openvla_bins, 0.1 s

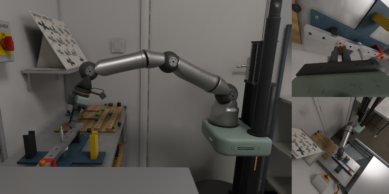R -300 108 837, -31 95 4, 51 20 -84, 14. Base. Camera 403, 1 -97 -23

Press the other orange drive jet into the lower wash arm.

128 133 129 128 128 128 0 128 128 128
